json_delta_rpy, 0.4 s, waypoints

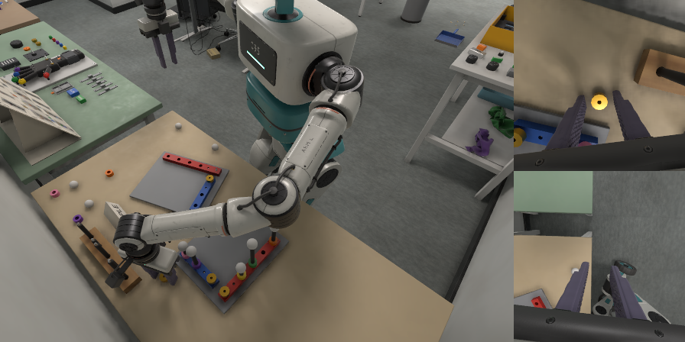R 308 -400 227, 0 0 -100, -97 -23 0, 35. L 582 285 15, 0 0 -100, 69 -72 0, 46. Base. Camera 489 645 804, -30 -56 -77, -88 47 0

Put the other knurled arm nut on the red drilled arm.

{"right": {"position": {"x": -0.2, "y": 0.2, "z": -0.2}}, "left": {"position": {"x": 0.0, "y": -0.2, "z": 0.2}, "grip": 0.15}, "base": {"forward": -0.1, "left": 0.0, "turn_left": 0.0}}
